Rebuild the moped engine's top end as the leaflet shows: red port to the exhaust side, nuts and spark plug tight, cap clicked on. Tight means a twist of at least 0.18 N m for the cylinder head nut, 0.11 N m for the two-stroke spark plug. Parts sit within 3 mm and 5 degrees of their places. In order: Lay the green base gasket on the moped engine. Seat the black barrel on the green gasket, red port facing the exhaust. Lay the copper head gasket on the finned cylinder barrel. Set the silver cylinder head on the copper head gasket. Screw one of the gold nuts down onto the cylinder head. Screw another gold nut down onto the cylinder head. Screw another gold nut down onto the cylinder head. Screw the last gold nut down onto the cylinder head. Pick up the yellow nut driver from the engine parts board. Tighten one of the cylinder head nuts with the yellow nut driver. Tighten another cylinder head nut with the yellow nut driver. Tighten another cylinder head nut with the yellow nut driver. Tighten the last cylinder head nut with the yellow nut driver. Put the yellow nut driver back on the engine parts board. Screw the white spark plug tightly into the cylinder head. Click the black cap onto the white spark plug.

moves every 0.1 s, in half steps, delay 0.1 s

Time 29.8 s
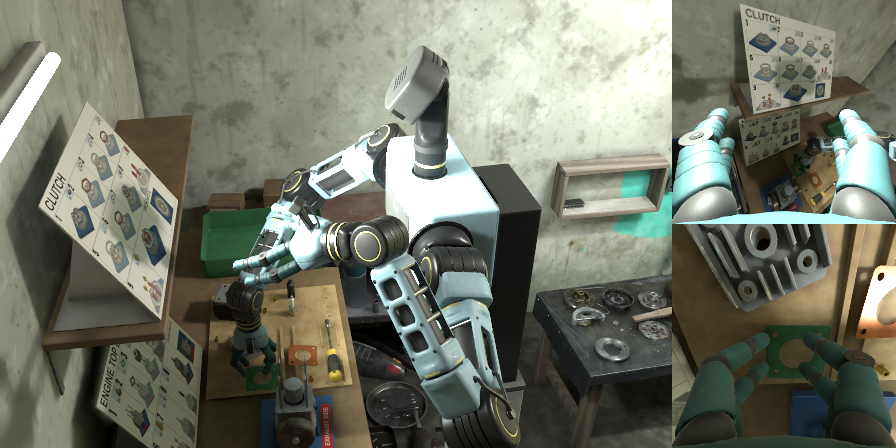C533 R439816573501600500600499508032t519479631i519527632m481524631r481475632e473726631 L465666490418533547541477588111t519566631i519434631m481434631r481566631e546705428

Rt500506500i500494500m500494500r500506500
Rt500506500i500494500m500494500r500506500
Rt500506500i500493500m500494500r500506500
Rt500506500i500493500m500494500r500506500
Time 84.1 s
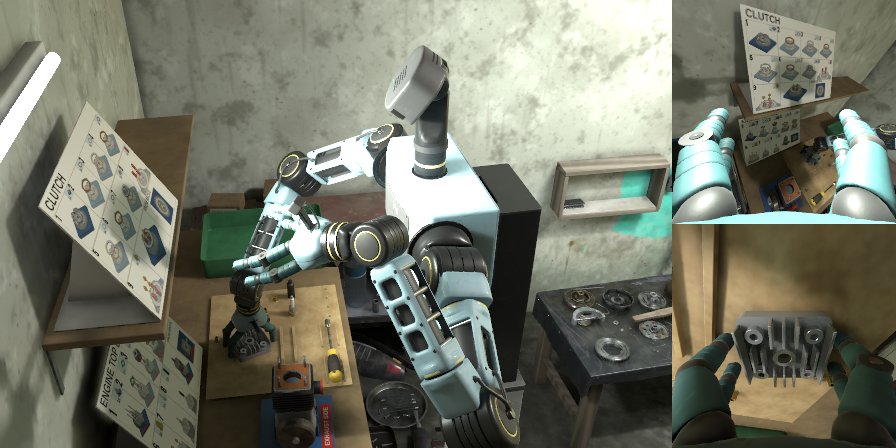C533 R433818598491598518411500454102t519441631i519559631m481559631r481441632e471718639 L465666490418533547541477588111t519566631i519434631m481434631r481566631e546705428

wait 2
Rt500505500i500496500m500496500r500504500
hold
Rt500505500i500496500m500496500
Rt500505500i500496500m500496500r500503500
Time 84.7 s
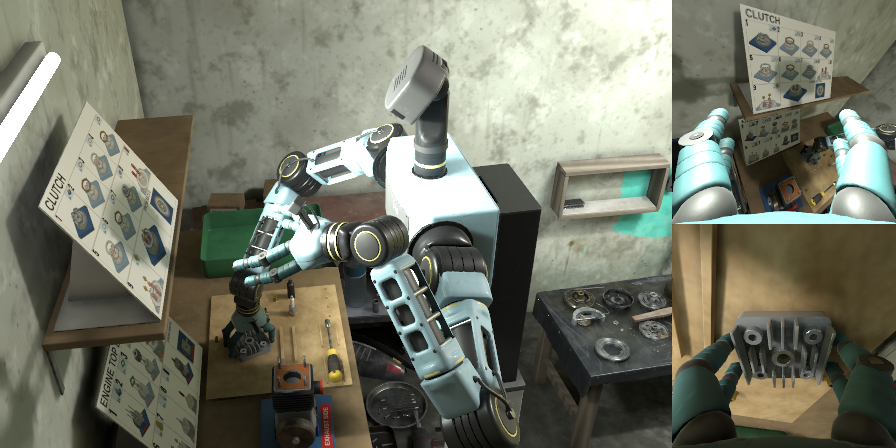C533 R432818598491598518411500454091t519447631i519554631m481554631r481446632e471718639 L465666490418533547541477588111t519566631i519434631m481434631r481566631e546705428

Rt500505500i500496500m500496500r500503500
Rt500505500i500496500m500496500r500503500
Rt500499500i500496500m500496500r500503500
Rt500499500i500500499m500496500r500503500
Ri500501500m500501500r500504500
Rt500506501i500492501m500493501r500507501
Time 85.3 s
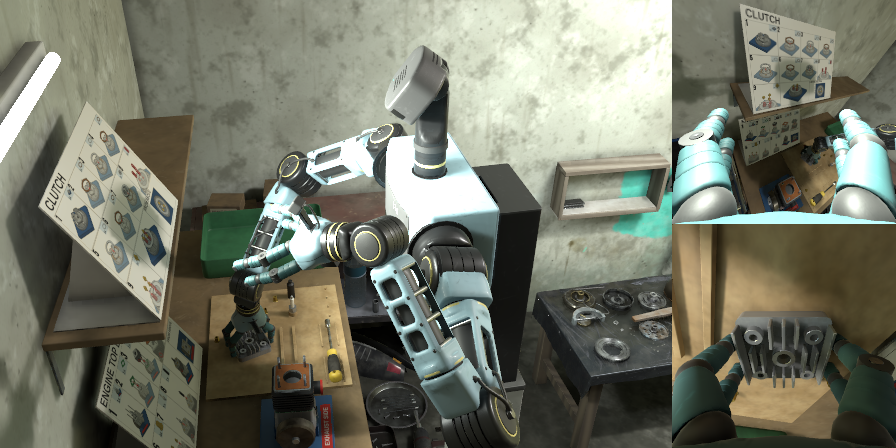C533 R432818598491598518411500454087t519449631i519552631m481551631r481449631e471718639 L465666490418533547541477588111t519566631i519434631m481434631r481566631e546705428

Rt500519500i500473499m500473499r500526499
Rt500530497i500455493m500455493r500543494
R502494502t500533496i500451490m500451490r500548490
R502470500500498500500
R502438498500496500500i500451490
R506402489500488500500r500547491
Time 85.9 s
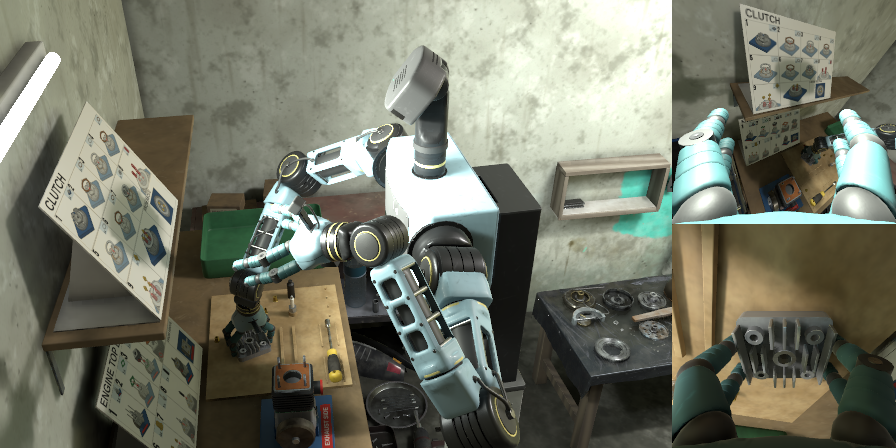C533 R433818598491598518412500453081t519452631i519549631m481549632r481452632e471717639 L465666490418533547541477588111t519566631i519434631m481434631r481566631e546705428

R515378478500478500500
R526368456500466500500e492442527
R534368439500458500500e485444510
R543378421500452500500
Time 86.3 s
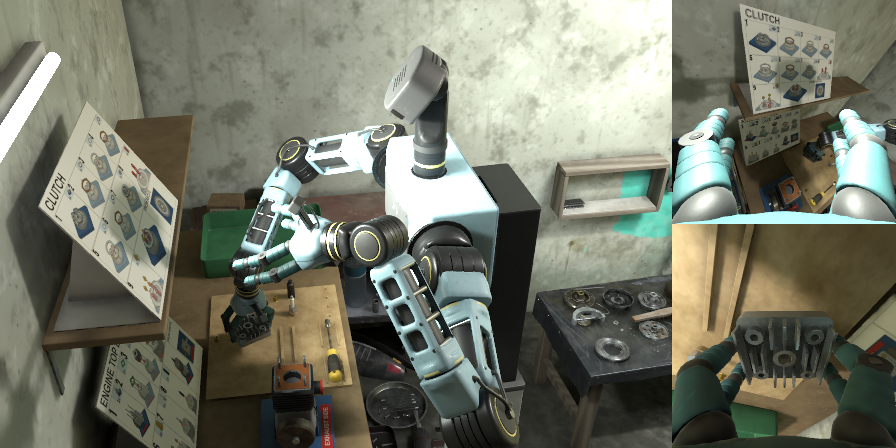C533 R435798593488598516419500442081t519452631i519549631m481549632r481452632e470707646 L465666490418533547541477588111t519566631i519434631m481434631r481566631e546705428

R547388408500448500500
R554398397502444498500
R557406391502442498500
R560414386500440500500e464476432
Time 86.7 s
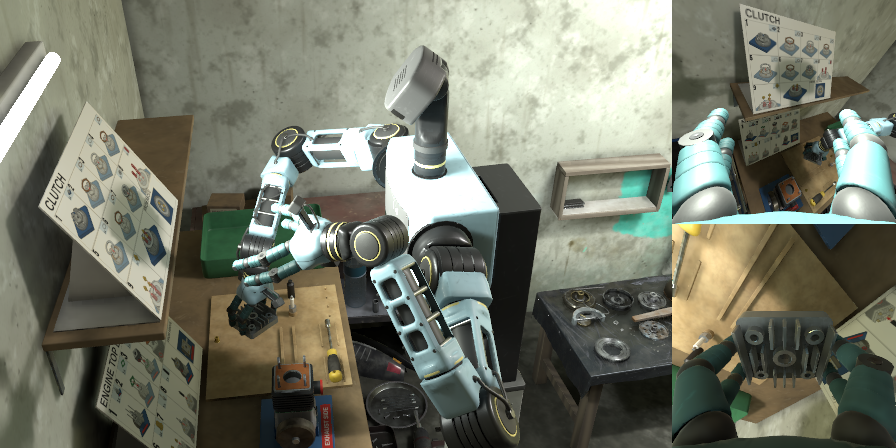C533 R441782580484598513435500424081t519452631i519549631m481549632r481452632e467703644 L465666490418533547541477588111t519566631i519434631m481434631r481566631e546705428

R562422382500440500500e462474423
R563428380500442500500e465478410
R565434377500444500500e468478402
R567442375500446500500e474482391
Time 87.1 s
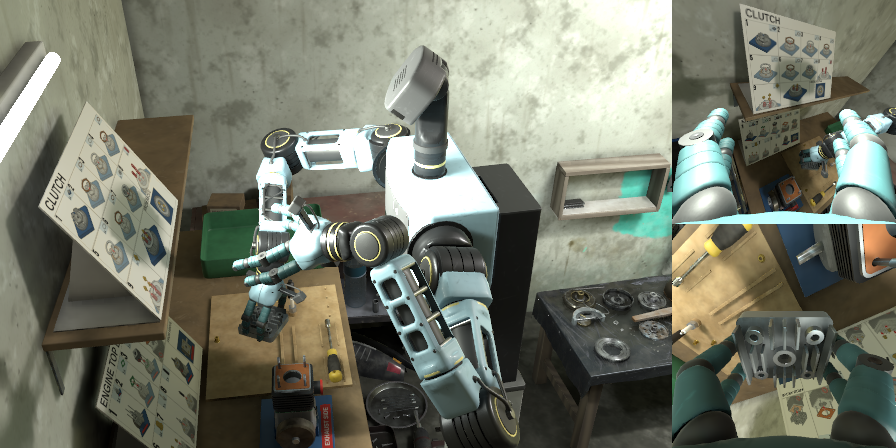C533 R450769561481598508464500407081t519452631i519549631m481549632r481452632e461699632 L465666490418533547541477588111t519566631i519434631m481434631r481566631e546705428

R567450375500450500500e481486385
R565464377498456500500e490490386
R562482386498464498500
R548508412498472500500
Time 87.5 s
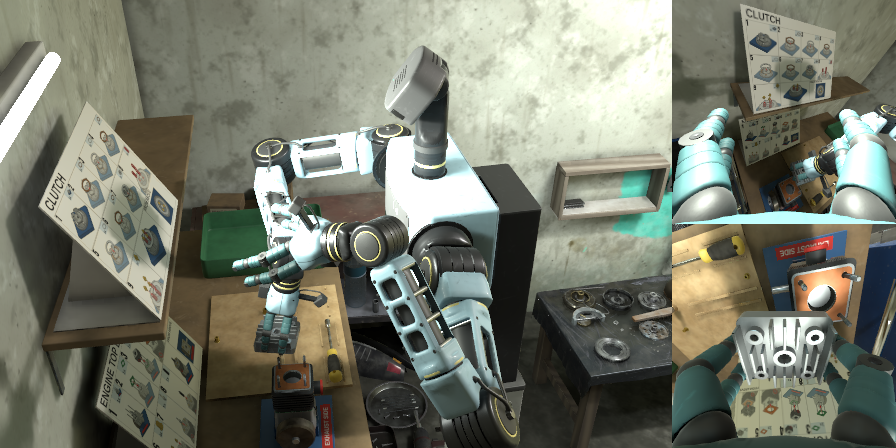C533 R460761540480598503492501400081t519452631i519549631m481549632r481452632e458697614 L465666490418533547541477588111t519566631i519434631m481434631r481566631e546705428

R532530443498482500500
R516530473498490500500
hold
R502506502
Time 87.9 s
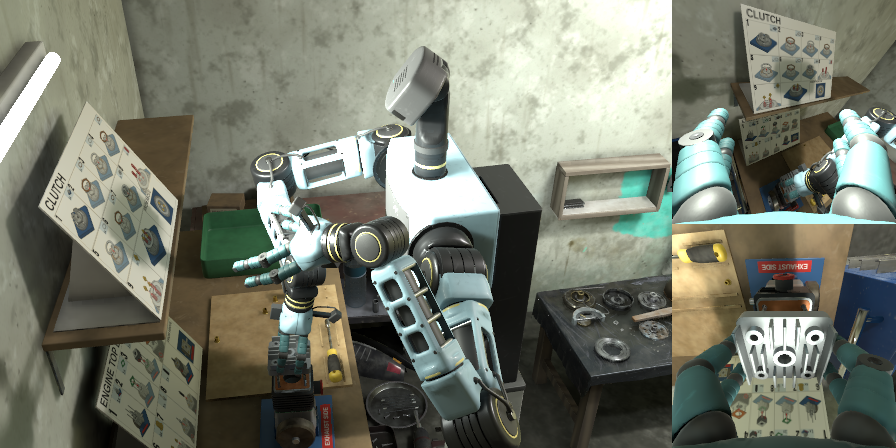C533 R467764528480598500505501400081t519452631i519549631m481549632r481452632e459699602 L465667490418533547541477588111t519566631i519434631m481434631r481566631e546705428

hold
hold
hold
R505504503
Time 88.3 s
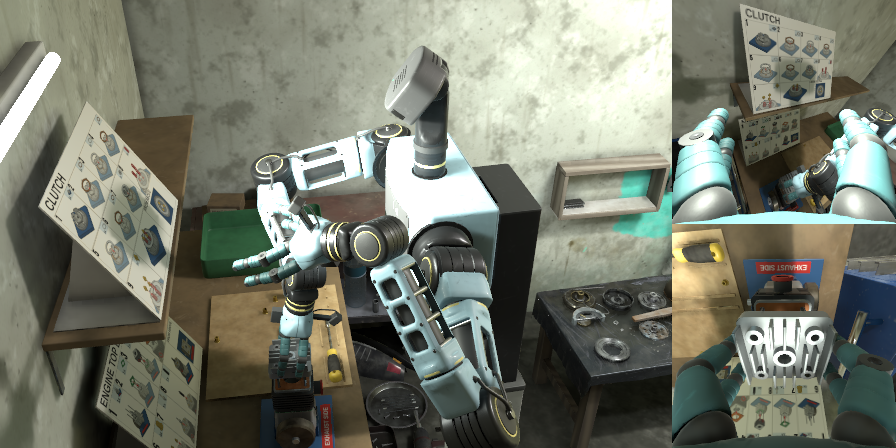C533 R467765528480598499506500400081t519452631i519549631m481549632r481452632e459699602 L465666490418533547541477588111t519566631i519434631m481434631r481566631e546705428

R505514505500500502500
R503520506
R503522506
R503514504
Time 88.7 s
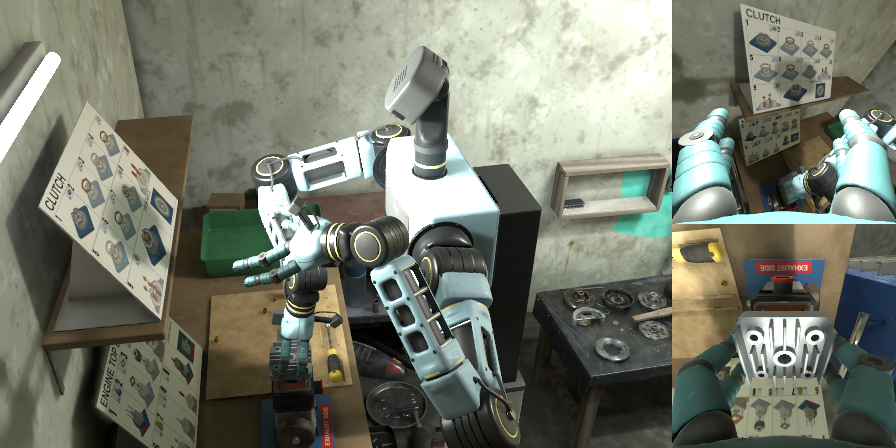C533 R467768528479598499505501400081t519452631i519549631m481549632r481452632e459701602 L465666490418533547541477588111t519566631i519434631m481434631r481566631e546705428

hold
R502500502500500500500
hold
hold
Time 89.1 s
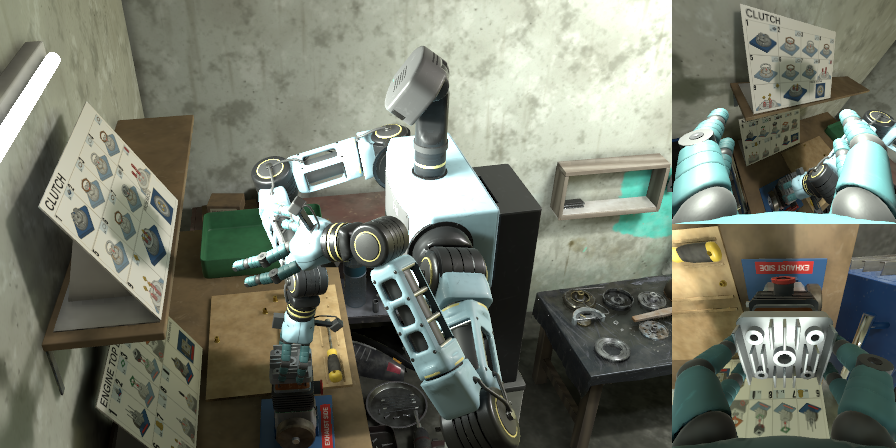C533 R467769528479598500505501400081t519452631i519549631m481549632r481452632e459701601 L465666490418533547541477588111t519566631i519434631m481434631r481566631e546705428

hold
hold
R503496504
hold
hold
R503496504
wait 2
R503512504
R503528504
R505538503
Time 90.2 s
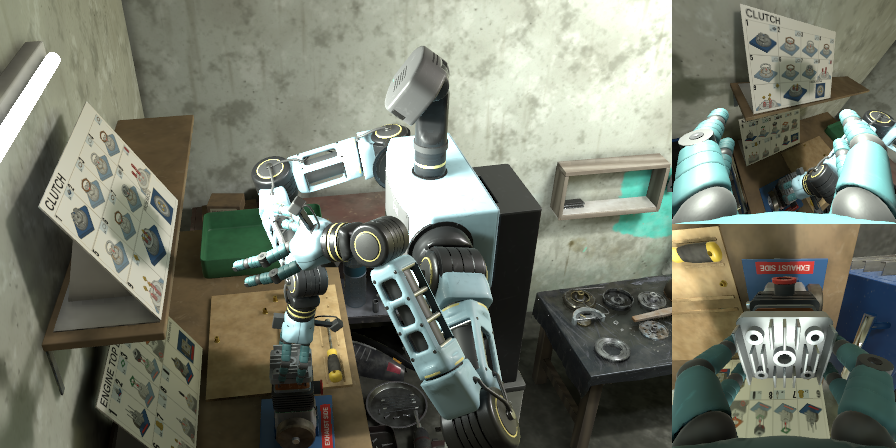C533 R467771529479598500505501400081t519452631i519549631m481549632r481452632e459702602 L465666490418533547541477588111t519566631i519434631m481434631r481566631e546705428

R502536502
R502524502
hold
hold
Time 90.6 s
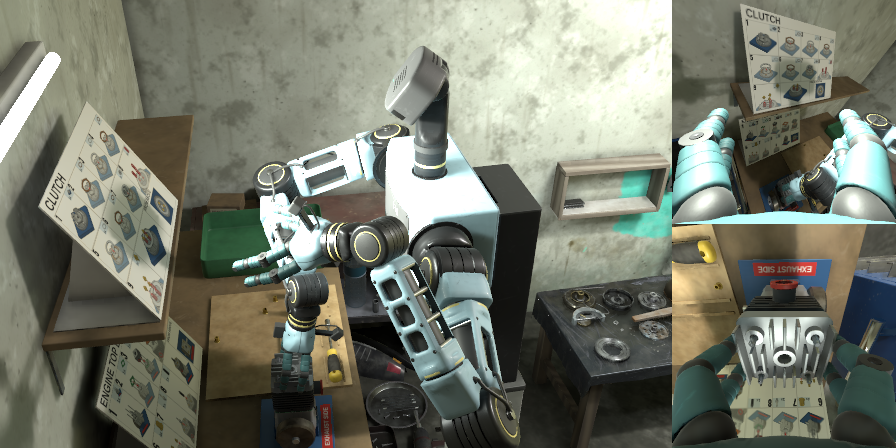C533 R467776528479598500506501400081t519452631i519549631m481549632r481452632e460704601 L465666490418533547541477588111t519566631i519434631m481434631r481566631e546705428

hold
R503502504t500516500i500474499m500474499r500525499
Rt500499500i500499500m500499500r500499500
Rt500498500i500502500m500502500r500498500
Rt500496500i500504500m500504500r500496500
Rt500492500i500507500m500508500r500493500
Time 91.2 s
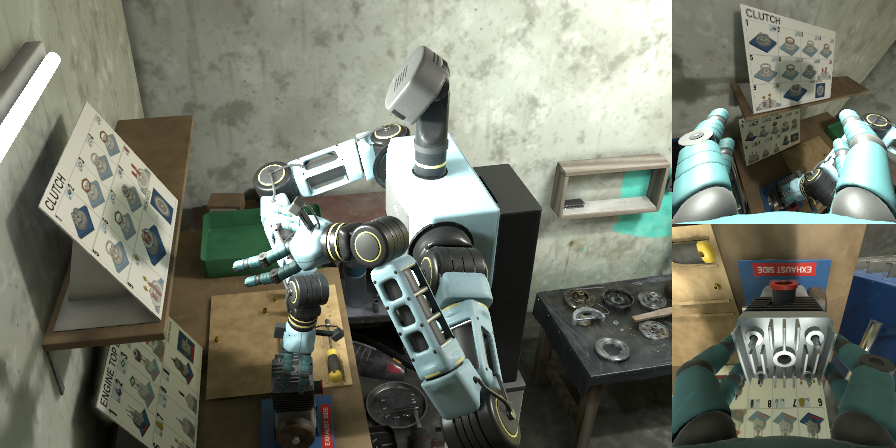C533 R467776529479598499506501400087t519449631i519552631m481552631r481449632e460705601 L465666490418533547541477588111t519566631i519434631m481434631r481566631e546705428

Rt500492500i500508500m500508500r500492500
R500498502t500495500i500504500m500504500r500496500
Rt500499500i500501500
R502484502m500499500
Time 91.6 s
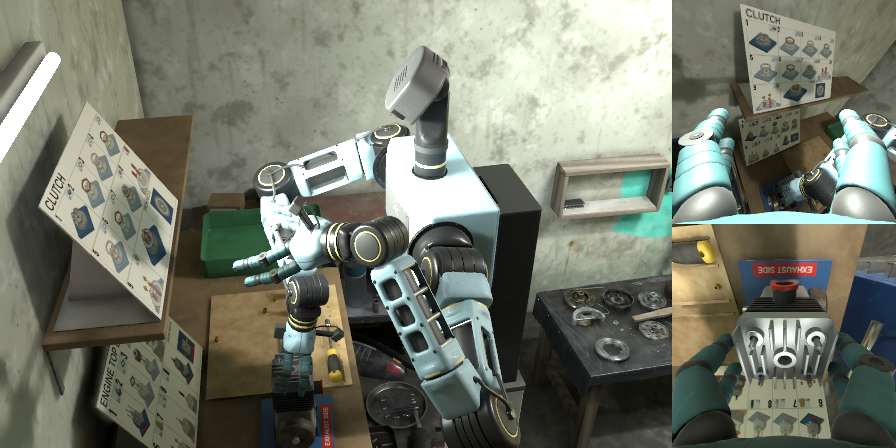C533 R467777529479598500506501400101t519442631i519559631m481559631r481442632e460705601 L465666490418533547541477588111t519566631i519434631m481434631r481566631e546705428

R507462503i500499500
R508438503
R510420503e492462501
R510428503e493462497
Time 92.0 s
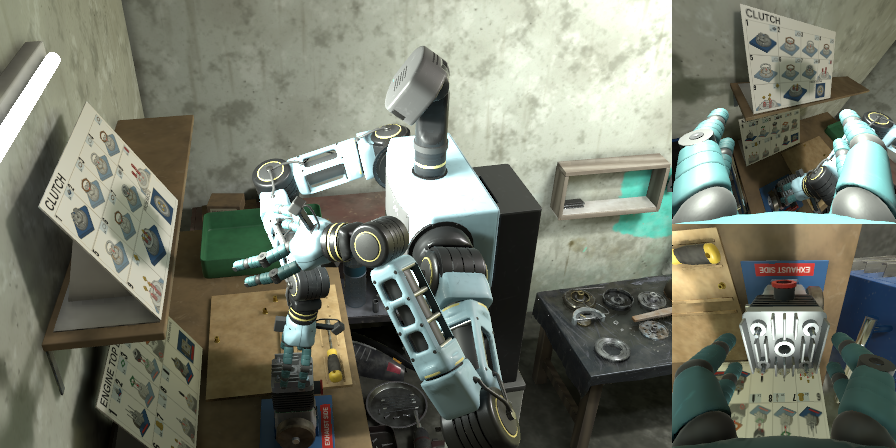C533 R468770529479598500505501400100t519442631i519558631m481558631r481443632e459703601 L465666490418533547541477588111t519566631i519434631m481434631r481566631e546705428

R508452503
hold
hold
R500498502
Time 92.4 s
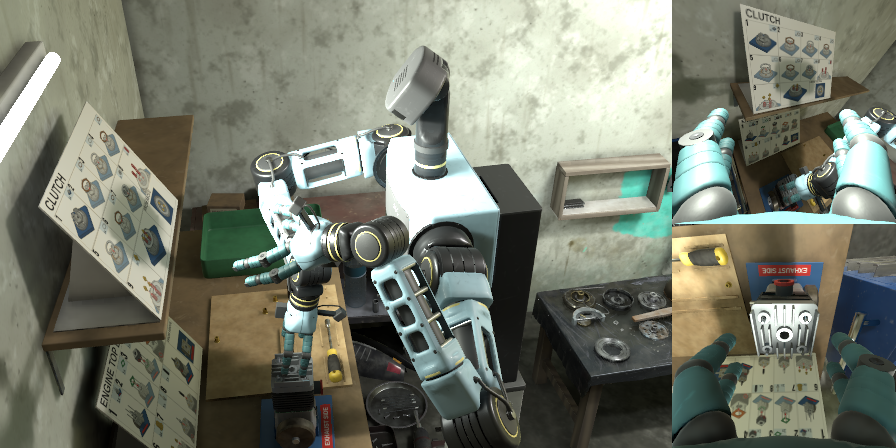C533 R469763529479598499505501400100t519442631i519558631m481558631r481443632e458698602 L465666490418533547541477588111t519566631i519434631m481434631r481566631e546705428

hold
R503496504t500506500i500494500m500495500r500504500
R505476509500502500500t500512500i500488500m500489500r500511500
R507456521496506503500t500512500i500488500m500489500
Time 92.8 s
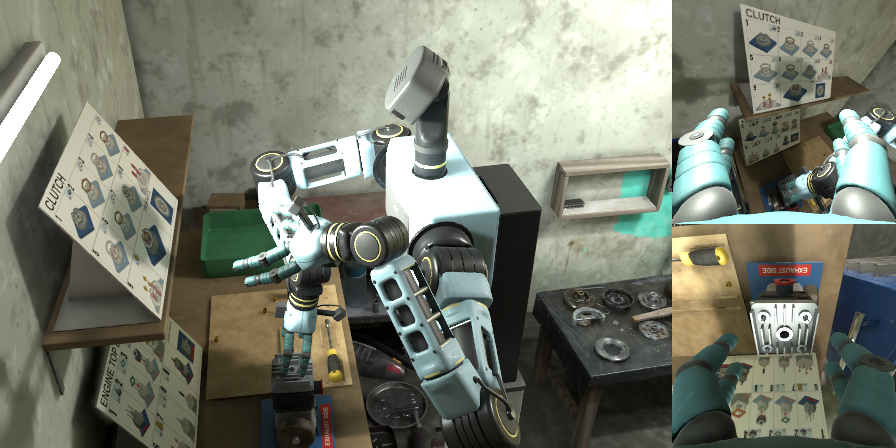C533 R469762529479598500505501400094t519445631i519555631m481555631r481445632e458698602 L465666490418533547541477588111t519566631i519434631m481434631r481566631e546705428

R508456553491512505500t500512500i500488500m500489500r500510500
R507476588483520511500t500512500i500488500m500489500r500510500
R505514615474526516500t500512500i500488500m500489500r500510500
R506552622468530517500t500512500i500488500m500489500r500510500
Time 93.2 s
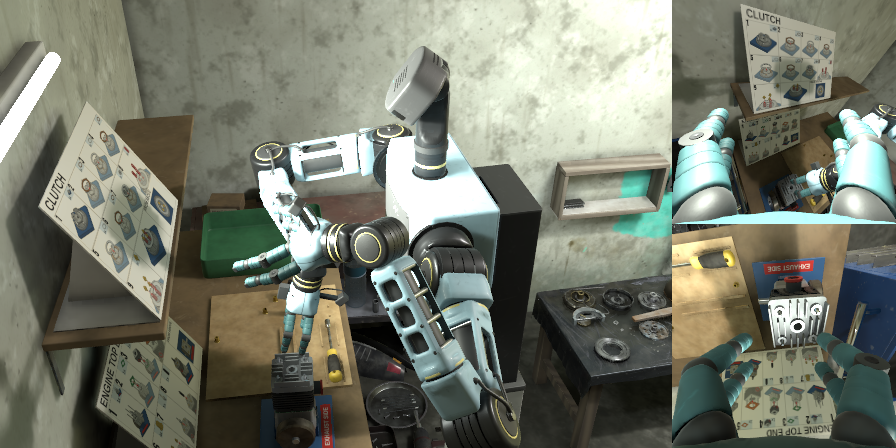C533 R469757537475597495498495400063t519461631i519540631m481542631r481457632e458696609 L465667490418532547541477588111t519566631i519434631m481434631r481566631e546705428

R507584618468534513500t500512500i500488500m500489500r500511500
R507606606474538504500t500512500i500488500m500488500r500511500
R505620592486538490500t500511500i500488500m500488500r500512500e545550590
R503630578501538478500t500505500i500495500m500488500r500513500
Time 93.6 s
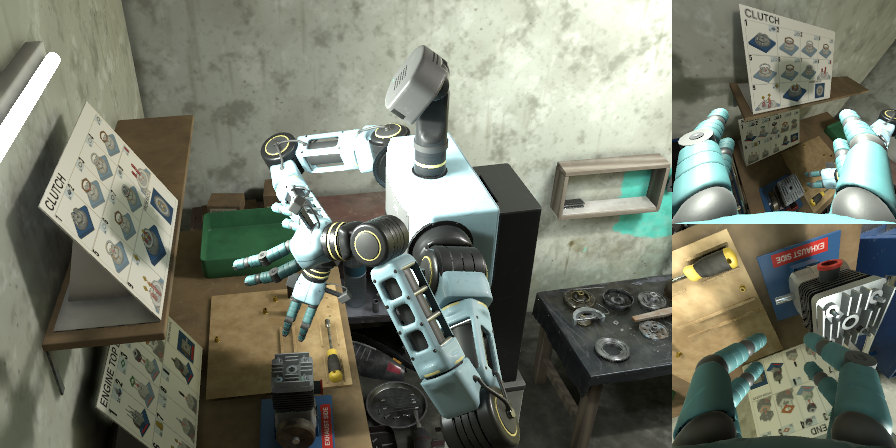C533 R469770556467593485480477405035t519476631i519527631m481529632r481469632e462702632 L465666490418532547541477588111t519566631i519434631m481434631r481566631e546705428

R499638565514538468500t500504500i500495500m500494499r500507499
R500642553521536465500i500496500m500495499r500507499
R500634538523530466500t500506498i500491497m500492497r500508497
R500622526518524473500t500501500i500499500m500499500r500501500e505548463
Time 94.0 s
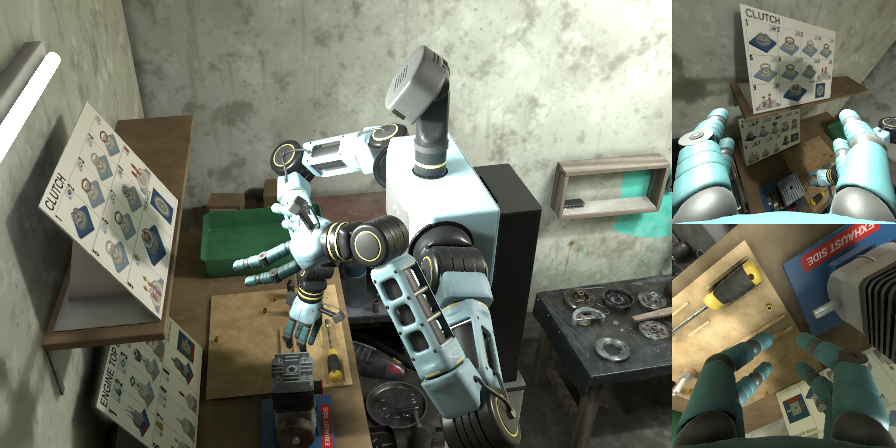C533 R469793566482598497458489410023t519482631i519520631m481520631r481480631e467710639 L465666490418533547541477588111t519566631i519434631m481434631r481566631e546705428

R500600516512516484500t500499500i500500501m500500501r500501500
R501580508505512491500i500502501r500499501
R503550504
hold
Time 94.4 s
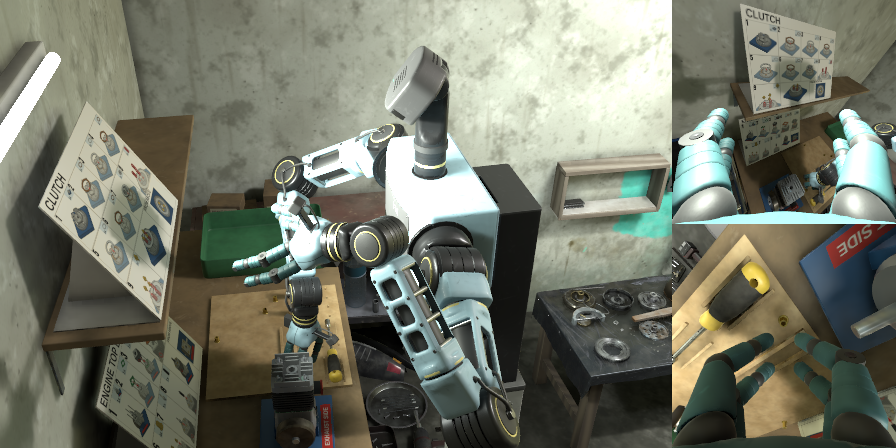C533 R469809569492600505448500414021t519482631i519519631m481519631r481481631e468718633 L465666490418533547541477588111t519566631i519434631m481434631r481566631e546705428

R502508502500500500500
hold
hold
hold
R500514502
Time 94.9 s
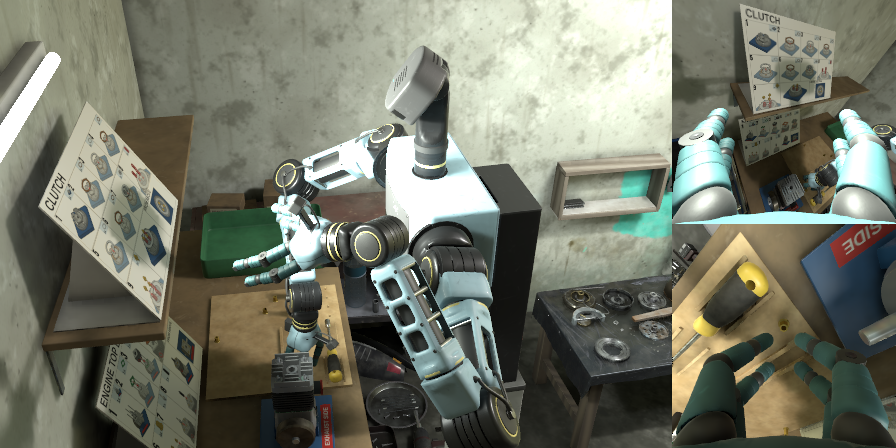C533 R469811569492600505448500415021t519482631i519519631m481519631r481481631e469719632 L465666490418533547541477588111t519566631i519434631m481434631r481566631e546705428

R500530502
R502540502
R502538502
R502526502
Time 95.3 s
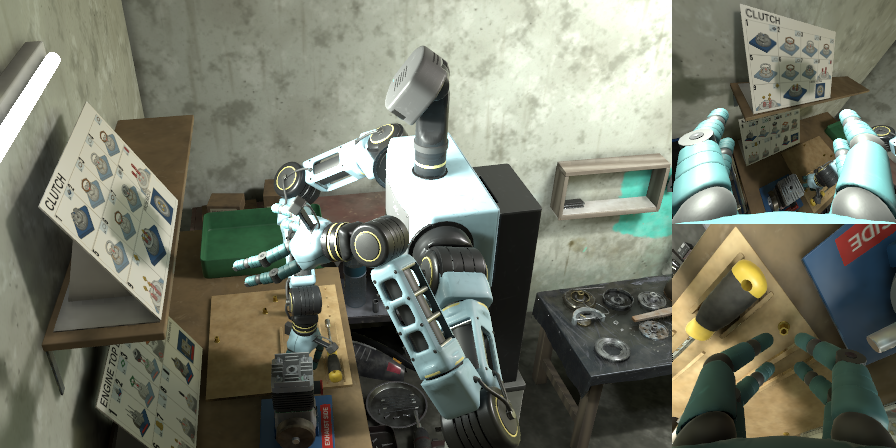C533 R469815569492600505448501415021t519482631i519519631m481519631r481481631e469721631 L465666490418533547541477588111t519566631i519434631m481434631r481566631e546705428

hold
hold
hold
hold
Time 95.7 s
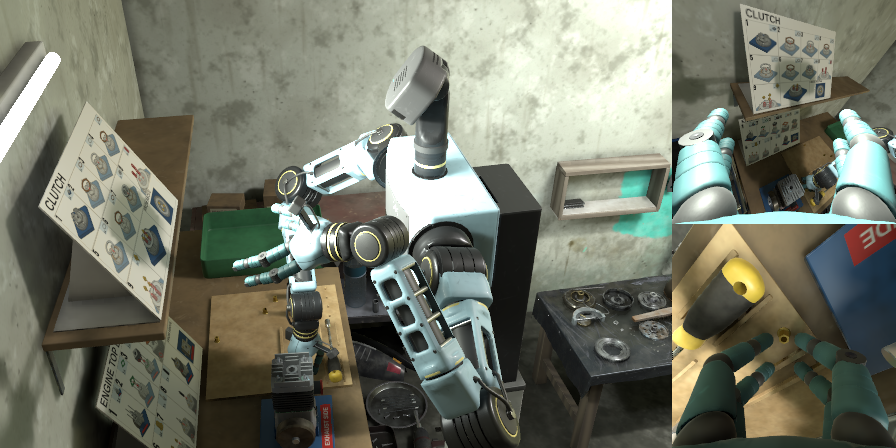C533 R469819569492600505448500415021t519482631i519519631m481519631r481481631e470723630 L465666490418533547541477588111t519566631i519434631m481434631r481566631e546705428

Rt500504500i500495500m500494500r500505500
hold
Rt500504500i500495500m500494499r500505500
Rt500504500i500495500m500494499r500505500
Rt500504500i500495500m500494500r500505500
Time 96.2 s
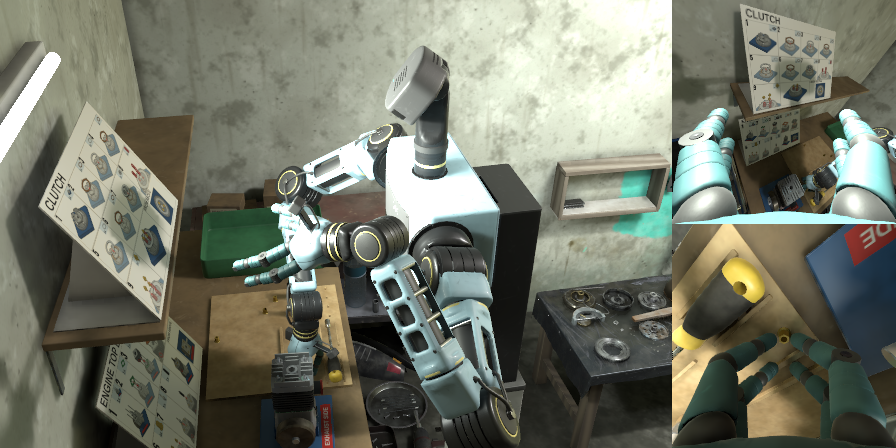C533 R469819569492600505448500415012t519486631i519514631m481513631r481486631e470723630 L465666490418533547541477588111t519566631i519434631m481434631r481566631e546705428

Rt500504500i500495500r500505500
Rt500500501i500499500m500496500r500505500
Rt500499500m500495500r500505500
Rt500502499i500497499m500499499r500501499
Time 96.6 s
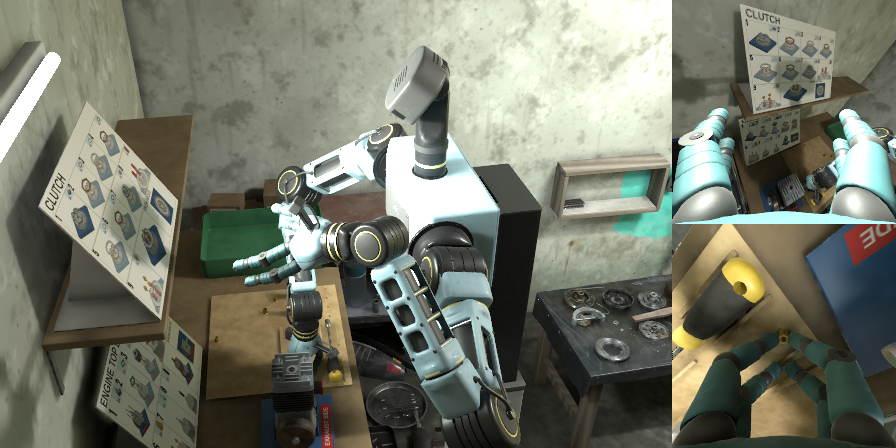C533 R469819569492600505448500415008t519488632i519512632m481508631r481492631e470723630 L465666490418533547541477588111t519566631i519434631m481434631r481566631e546705428

Rt500506498i500492497m500495498r500505498
Rt500507497i500490496m500493496r500507496
Rt500506498
R502484502500496500500
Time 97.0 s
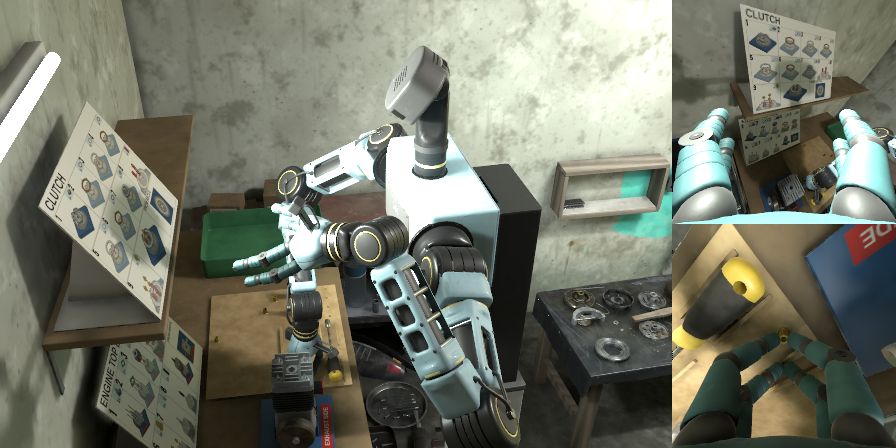C533 R469819569492600505448500415006t519489631i519511631m481506630r481494630e470723630 L465666490418533547541477588111t519566631i519434631m481434631r481566631e546705428

R502454502500488502500
R500418500497468505500e481450523
R502386500495440507500e477426536
R502366498492410511500e476406544
